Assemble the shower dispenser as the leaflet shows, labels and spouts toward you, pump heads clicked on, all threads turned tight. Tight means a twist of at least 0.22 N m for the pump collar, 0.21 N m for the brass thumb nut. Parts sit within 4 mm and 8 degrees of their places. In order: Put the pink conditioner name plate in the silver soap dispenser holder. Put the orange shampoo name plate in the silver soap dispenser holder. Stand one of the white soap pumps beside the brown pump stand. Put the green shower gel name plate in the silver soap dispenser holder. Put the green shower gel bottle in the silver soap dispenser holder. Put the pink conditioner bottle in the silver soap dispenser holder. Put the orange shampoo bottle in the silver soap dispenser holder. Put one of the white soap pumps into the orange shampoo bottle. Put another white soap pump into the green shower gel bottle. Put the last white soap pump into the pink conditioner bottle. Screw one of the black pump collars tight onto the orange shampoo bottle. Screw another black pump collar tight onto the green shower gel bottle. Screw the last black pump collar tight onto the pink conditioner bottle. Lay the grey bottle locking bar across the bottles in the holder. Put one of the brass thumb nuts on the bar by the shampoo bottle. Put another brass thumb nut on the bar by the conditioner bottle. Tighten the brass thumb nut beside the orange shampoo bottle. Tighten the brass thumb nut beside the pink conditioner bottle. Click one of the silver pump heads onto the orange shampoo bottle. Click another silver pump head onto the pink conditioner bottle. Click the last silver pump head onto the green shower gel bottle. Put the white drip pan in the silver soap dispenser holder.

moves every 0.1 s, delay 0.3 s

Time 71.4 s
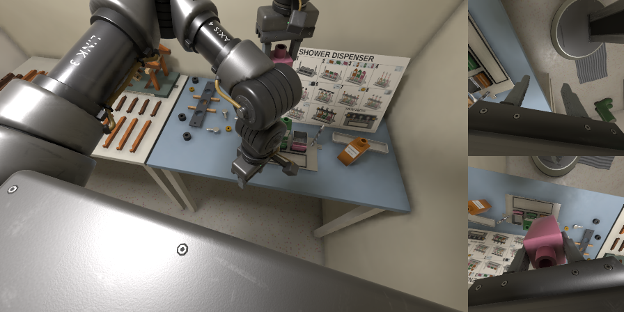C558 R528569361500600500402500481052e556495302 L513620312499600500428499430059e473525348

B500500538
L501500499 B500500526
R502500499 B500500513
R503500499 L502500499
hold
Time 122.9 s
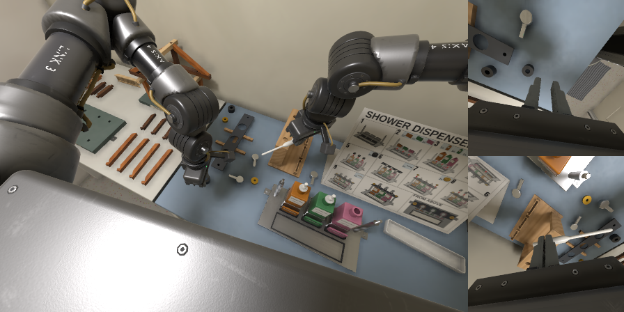C558 R549618340501598519407508465002e601528308 L478636317500600500479500402020e443534356

R500562499502522500500
R502558500503520500500
R501547500502514500500
R500535499502509500500
R500522499e500524497
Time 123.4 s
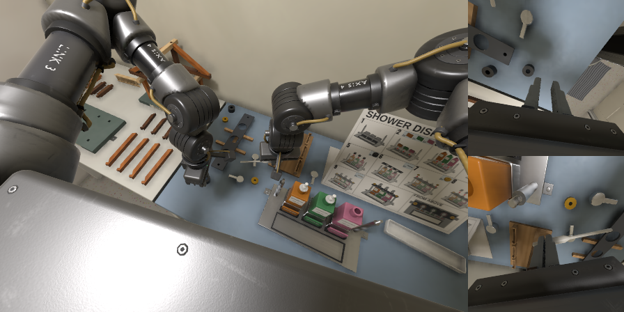C558 R537643335509598518401508506002e582543315 L478636317500600500479500402020e444533355

R501512500e501513498
R502505500e501505499
hold
R500500500
hold
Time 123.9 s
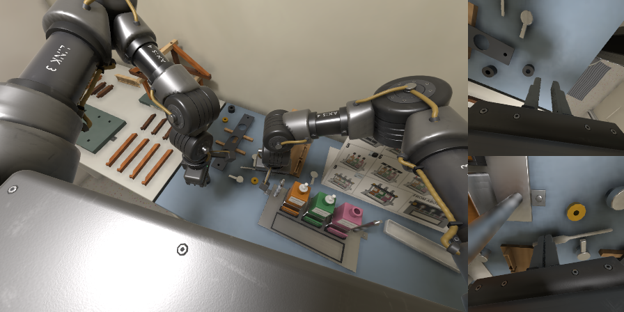C558 R537660335512597519403508521002e579559314 L478636317500600500479500402020e444534355

hold
R499499497
R498499493
R498499491
R498500491
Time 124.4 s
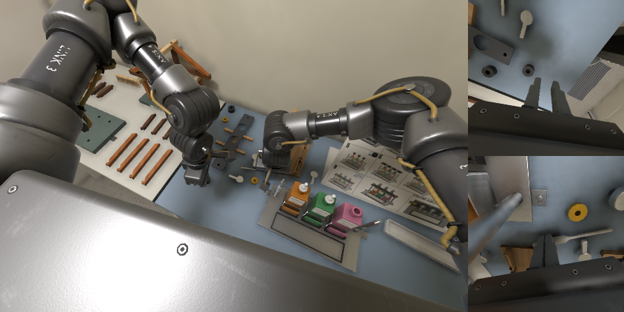C558 R537660335512597519403508521002e579559314 L478636317500600500479500402020e444534355

R498500493
R499501495
hold
hold
R500500500
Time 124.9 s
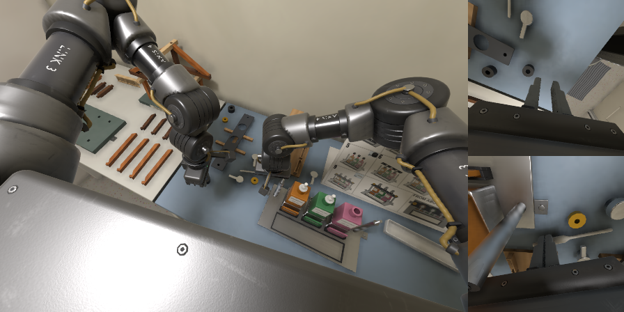C558 R536660331512597519402508521002e579559314 L478636317500600500479500402020e444534355

hold
R500500500500500500518
hold
hold
hold
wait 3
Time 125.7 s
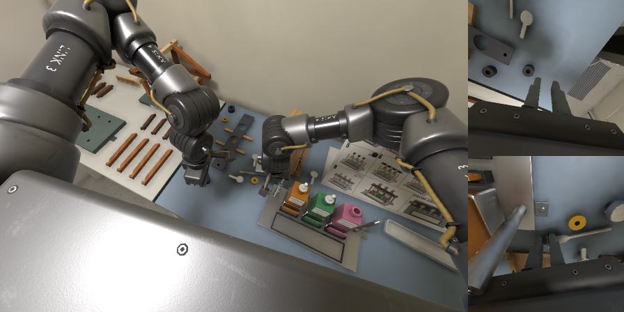C558 R536660331512597519402508521020e579560314 L478636317500600500479500402020e444534355

hold
R500497500
R500485500500501500500
R500471500500503502500
R501467500500512509500
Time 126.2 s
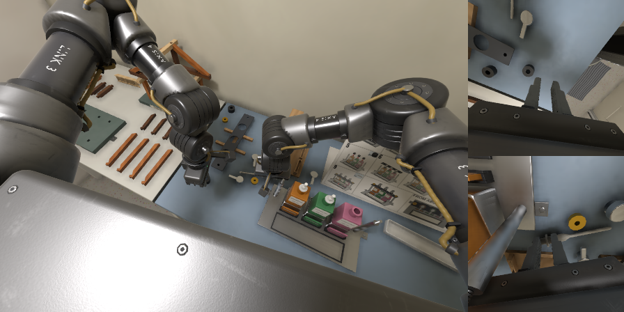C558 R536660331512597519402508521020e579560314 L478636317500600500479500402020e444534355

R504469500499522516500
R513470501497531523500
R520468503495537527500
R527471504492539528500e577500464
R529479504489539528500e572509457
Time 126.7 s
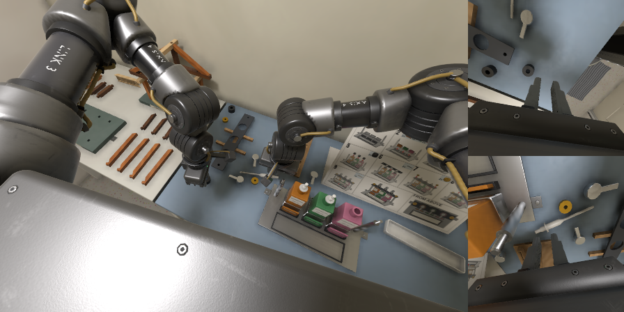C558 R537646331501599517409493542020e588552313 L478636317500600500479500402020e444534355

R522503502485539528500e557527457
R512526501481538528500
R503538500478535526500
R499540500477532524500
R496535500480525519500
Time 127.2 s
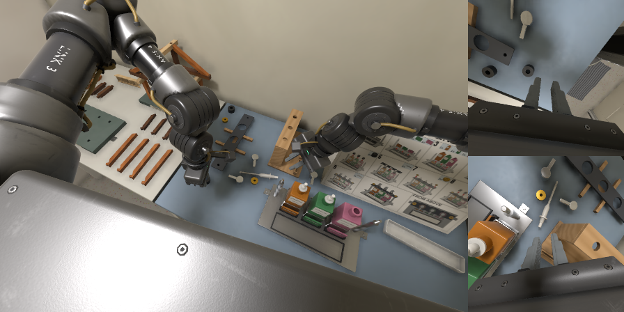C558 R549639332462592512469475592020e624556295 L478636317500600500479500402020e443534356

R497527499485518514500
R498515499492509507500
hold
R499500500500500500500
hold
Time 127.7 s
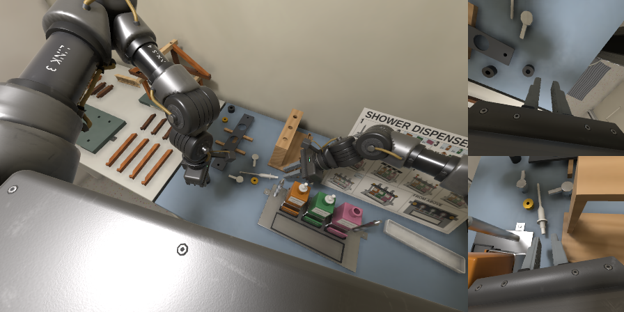C558 R549656332436577507518506598020e629578282 L478636317500600500479500402020e443534355

R499500500
R496502498497502501500
R492505497493504502500
R489510497
R488513499
R488513500
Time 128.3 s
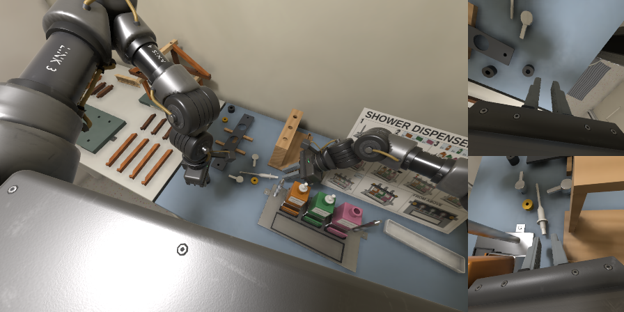C558 R547657332435576506521510597020e628580282 L478636317500600500479500402020e443534355

R491511501
R494507500
hold
hold
hold
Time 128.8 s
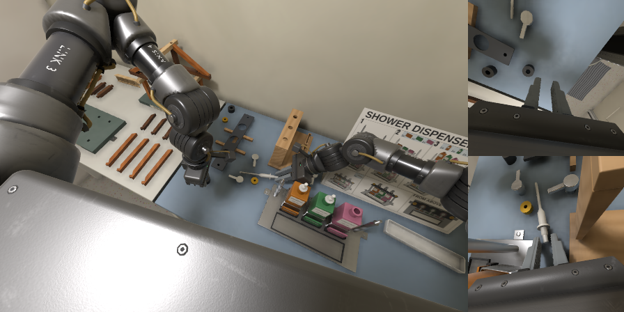C558 R542663331434575504522514597020e624585284 L478636317500600500479500402020e444534355

R501499500500500500480
hold
hold
hold
hold
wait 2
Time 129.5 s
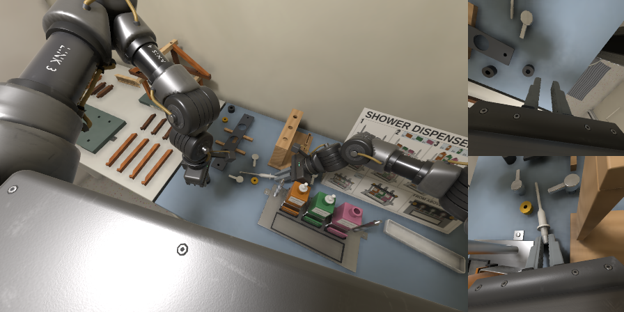C558 R542663331434575504522513597008e623585284 L478636317500600500479500402020e444534355

hold
R508488498500500499500 L499504503500488500527
R517474497499500497500 L498508506500475500500
R525465495496499487500e512461509 L498512508500464500500
R530461493493499476500e501447524 L497514509500457500500
R529453493491499467500e485436537 L496515510500453500500
R525445493490499463500e467424545 L496516511500452500500e485521500
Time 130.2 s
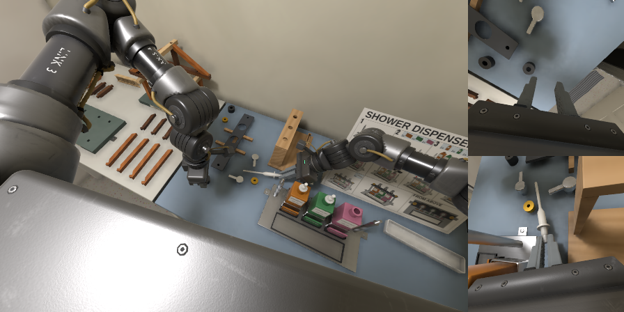C558 R547656330437578504523514596008e626582283 L477638319500600500502500400042e442535356

R523439492490499461500e449406548 L496515511500452500500e484524500
R522437489490499460500e432396540 L495516511500452500500e484519498
R524438481491499459500e421400527 L496516510501452500500e489514499
R527438474492499459500e414408512 L497515510501452500500e491513499
R530439469493499459500e409419499 L498514510501453500500e492512498
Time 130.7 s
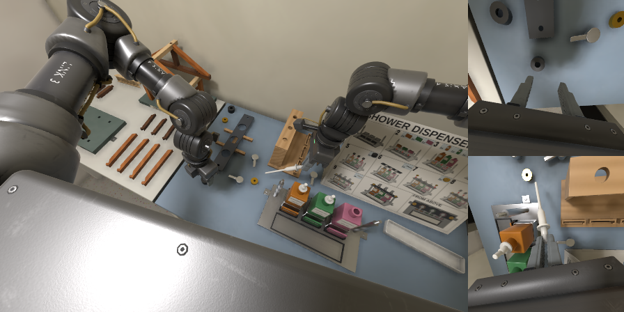C558 R560630326491599489530513595008e617547300 L476647324500600499577500436047e436544356

R530443468494500461500e409433489 L498515509500456500500e492512499
R529451466496500469500e428447482 L499514507500464500500
R527462463497500479500e462464482 L499513505500474500500
R530476457498500489500e499477485 L500508502500486500500
R532490454e521486489
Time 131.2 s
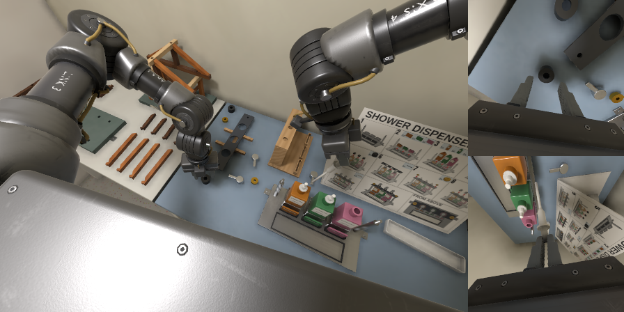C558 R574599312556580478534502594008e575502306 L475655330500600500599500514047e431551356

R527501461
R518507472
R507506486
hold
hold
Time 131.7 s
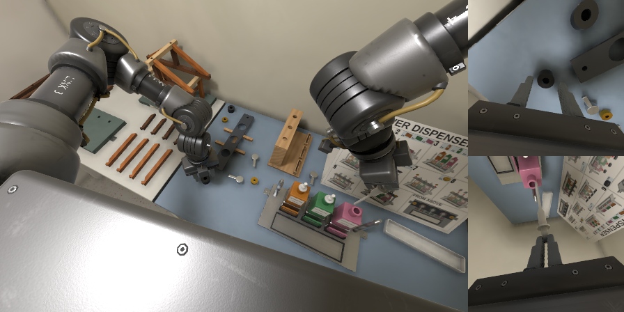C558 R587592292566571477534499594008e572490299 L474657331500600499595500531047e429554355

hold
hold
hold
hold
L500499500
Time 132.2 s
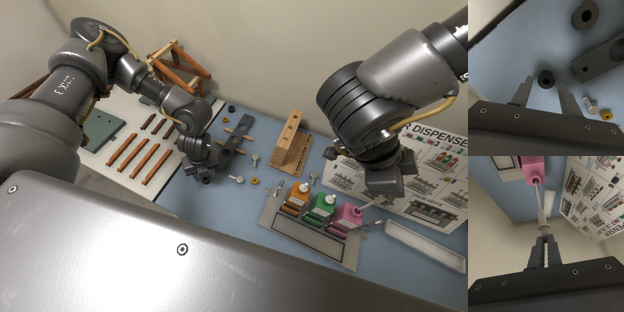C558 R589593290566571476534500594008e575491299 L474657331500600499595500531047e430554355

hold
hold
hold
R502505499499500500500 L500509499
R502511500499500501500 L500517499501499500500
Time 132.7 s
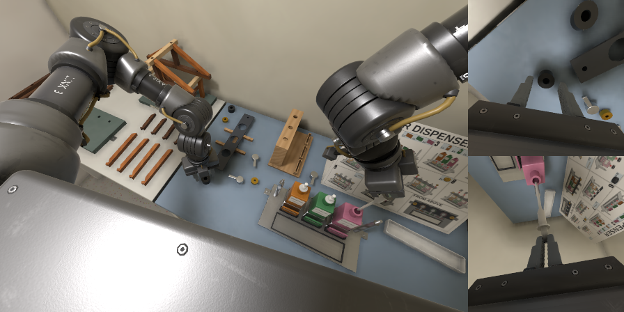C558 R589593290566571476534500594008e575491299 L475657331500600499595500530047e430554355

R502517500 L500519500
R501522500 L501513500
R500527500 L501507500
R499530500
R500531500e494530515
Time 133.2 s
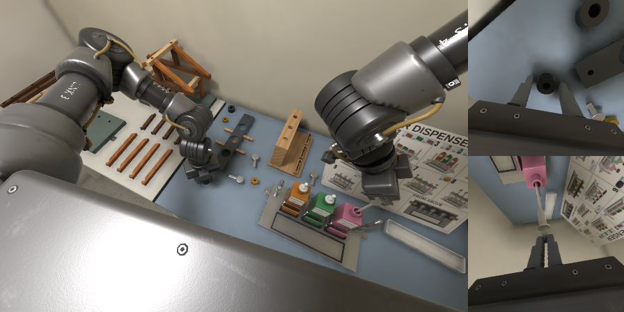C558 R589598290566571475534501594008e576495301 L475663330500600500595500531047e430558355

R500529500
R500525500
R500521500
R500518500
R500517499
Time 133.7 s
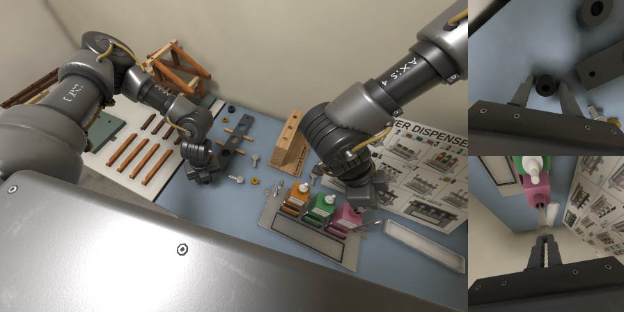C558 R589614290566571475534501594008e574510309 L475664330500600500595500531047e431560354

R500515499
R500512500
R500509500
R500506500
hold
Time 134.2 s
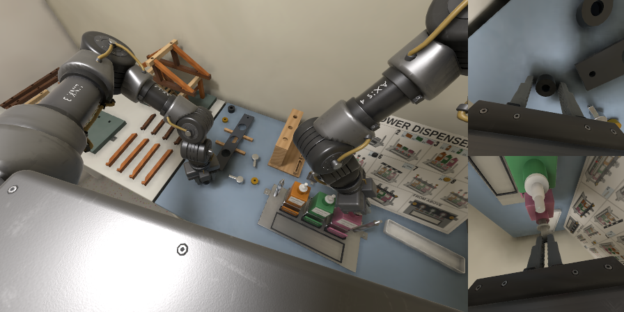C558 R589623290566571476534501594008e574520313 L475664330500600500595500531047e431560354

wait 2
L500500500500500500460
L500500500500500500460
L500500500500500500460
hold
L500500500500500500466
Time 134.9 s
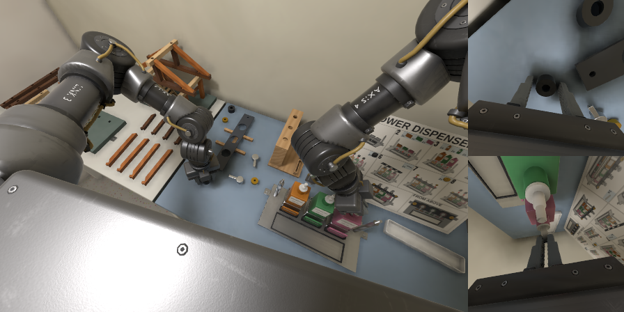C558 R589625290566571476534501594008e573523314 L475664330500600500595500531047e431560354

hold
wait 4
R500501500500500500512 L499484494
L497468488
L495454484
R500498499 L494449481e504459504
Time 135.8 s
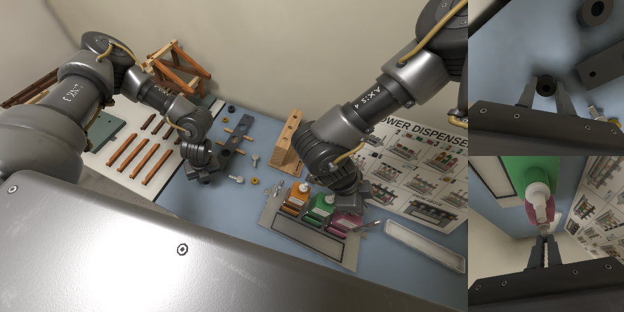C558 R589624290566571476534501594008e573522314 L475664330500600500595500531033e430560354

R499488500501500502500 L495454483
R495478501502500506500 L496465487
R484476505505500515500e526457483 L498480493
R472480509509500525500e542455475
R459484513512500534500e567469469
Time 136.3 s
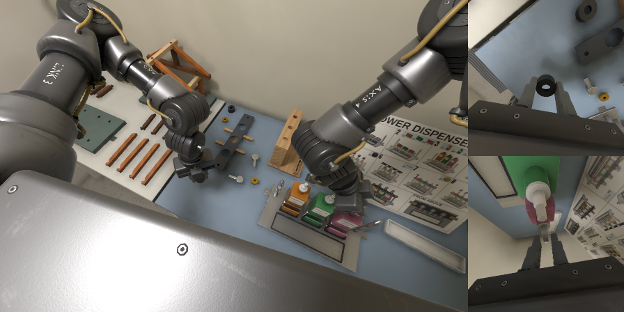C558 R589623290565572476534501594020e574520313 L472643323500600501595499531033e431543356

R452485515513500538500e578485465
R456486514512500535500e568495467
R464488512510500528500e551503474
R478493507506501516500
R490498503
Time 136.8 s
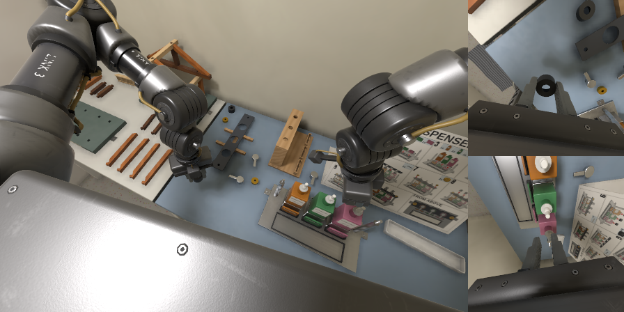C558 R573613295526596491534500594020e599503300 L472638321500600500595500531033e432539356

R497500501500500502500
hold
hold
hold
hold
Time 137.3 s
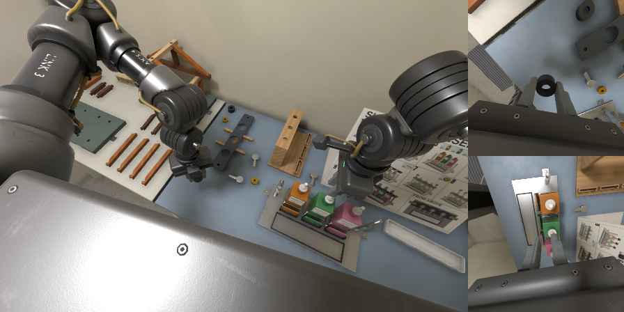C558 R563609298500600500534500594020e613504292 L472638321500600500595500531033e432539355

B499500498
B498500490
B496500479
B495500467
R502500498 B493500456
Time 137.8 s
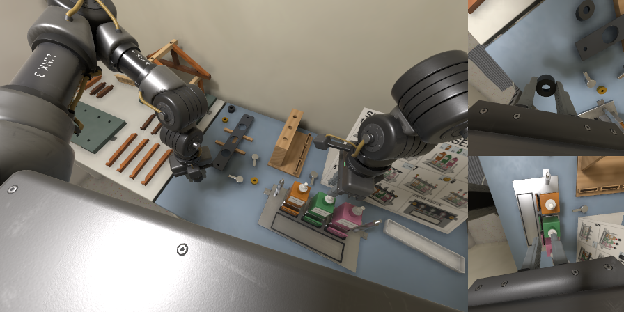C558 R563609298500600500534500594020e613504292 L472638321500600500595500531033e432539355

B491500446
L501500499 B489501438
L501500499500501500500 B488501432
B487501425
R501500499 B487501421
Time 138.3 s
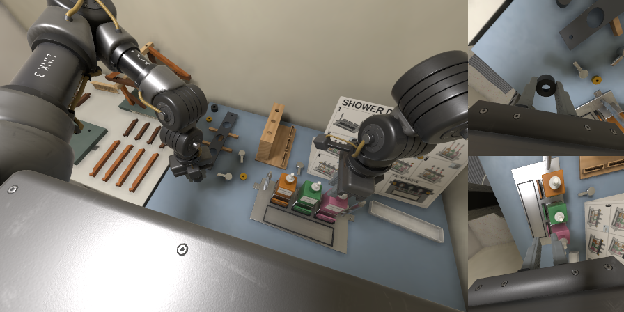C558 R563609298500600500534500594020e613504292 L472638321500600500595500531033e432539355

B486501418
B486501417
B486501419
B486501420
B486501424
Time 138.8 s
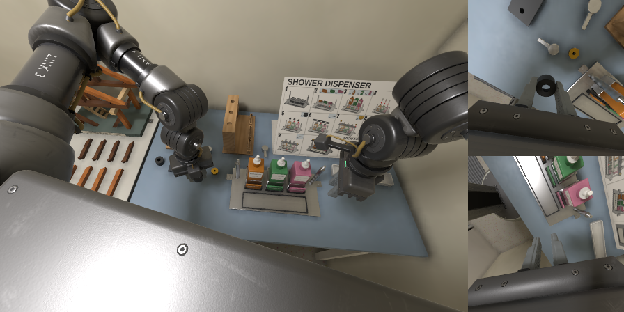C558 R563609298500600500534500594020e613504292 L472638321500600500595500530033e432539355

B488501429
B489501437
B491501445
B492501454
B494500464
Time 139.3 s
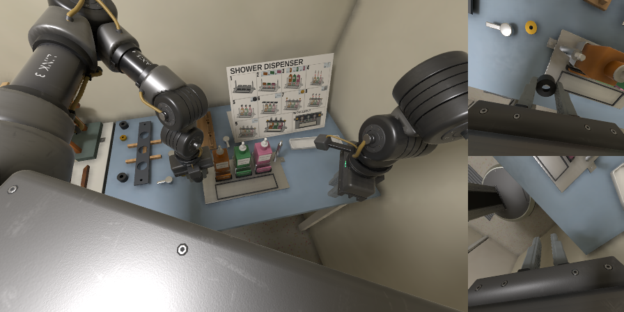C558 R563609298500600500534500594020e613505292 L472638321500600500595500530033e432539356

R498500501 L499500500 B495500476
B498500487
L498500500500499500500
hold
hold
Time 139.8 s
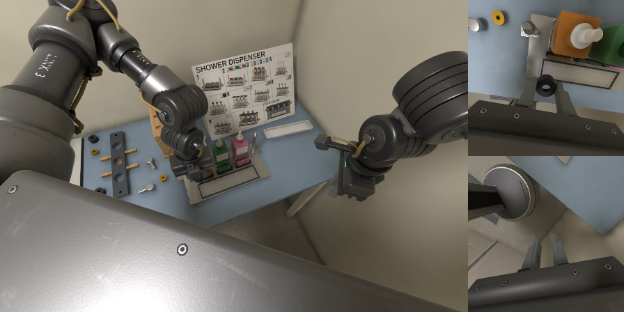C558 R563609298499600500534500594020e613505292 L472638321500600500595500530033e432539356

hold
hold
L500488505500487500500
L499475512500474500500
L499463518500462500500
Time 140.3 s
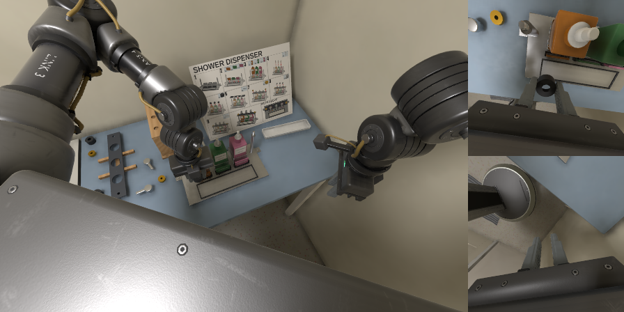C558 R563609298500600500534500594020e613505292 L472638321500600500595500531033e432539355

L498457520500455500500
L498453522500450500500e478454486
L499453522500450500500e479456484
L499453522500450500500e482460482
L498457522500450500500e482468483
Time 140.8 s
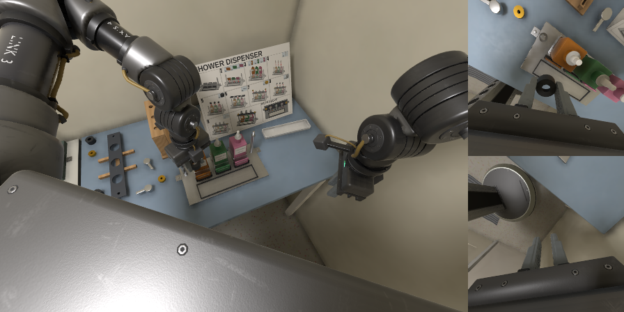C558 R563609298500600500534500594020e613505292 L471624327500600500568500573033e425526353

L498475522500449500500e488484490
L499499521500450500500e495503500
L499524514500452500500e503518508
L499539507500454500500
L500539502500464500500
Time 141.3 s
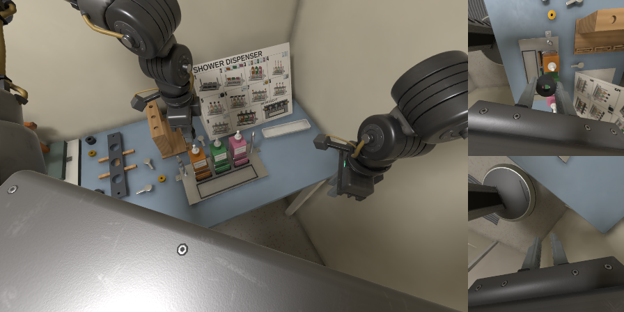C558 R563609298500600500534500594020e613505293 L471603339500600500484500599033e415508345

L500530499500476500500
L500516499501488500500
L500506499
L500501499500499500500
hold
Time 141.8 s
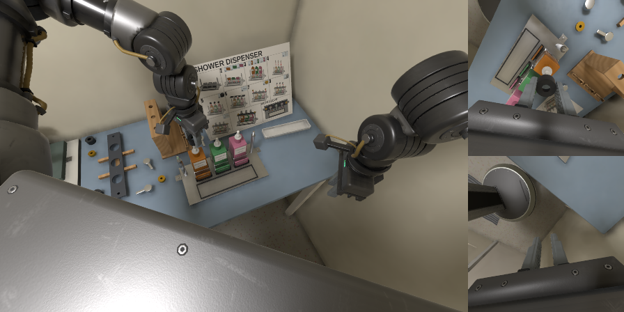C558 R563609298500600500534500594020e613504292 L470618343499600499424500565033e418520350

hold
L500499500
hold
L500499500
hold
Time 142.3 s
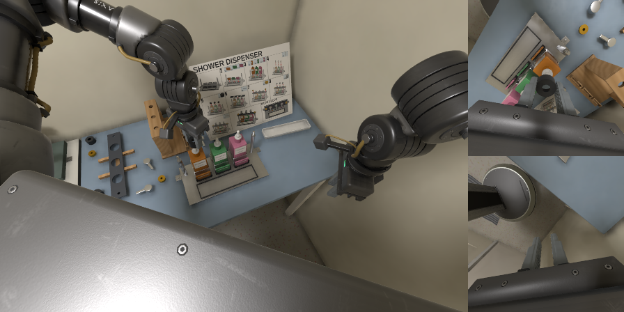C558 R563609298500600500534500594020e613504292 L470620343499600500421500561033e418521350

hold
L498505499
L496510498
L497513499
L499513500500500499500
L500513500
L500513500
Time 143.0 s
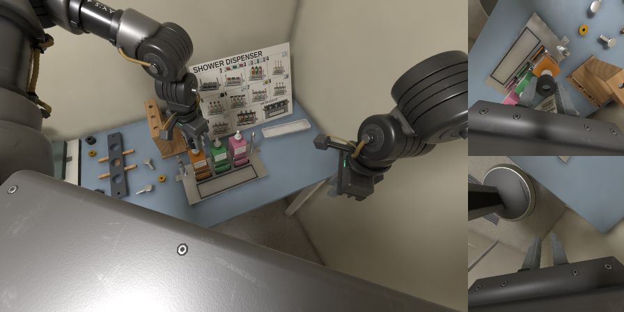C558 R563609298500600500534500594020e613505292 L469622342499600500421500561033e418523351

L500512500
L500509500
L500506499
L500503500e504499500
L500502500
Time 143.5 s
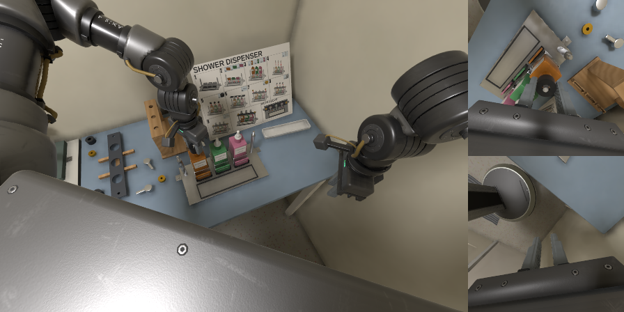C558 R563609298500600500534500594020e613504292 L469628342500600500421500561033e418528352

hold
hold
hold
L500503500500524500500
L500504500500549500500
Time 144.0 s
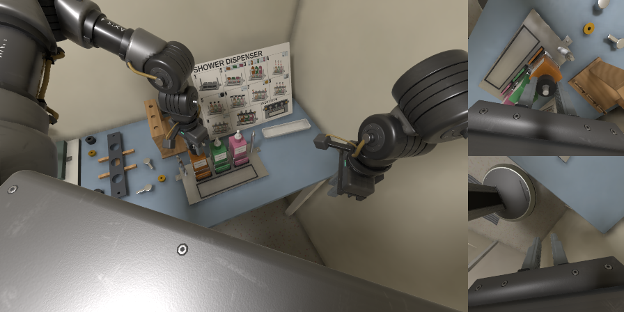C558 R563609298500600500534500594020e613504292 L469630343500600500421500561033e418528352

L500505499500560501500e503501502
L500502500500560500500e505497500
L500502500500560500500
L500502500500561500500
L500502500500561500500e502500501
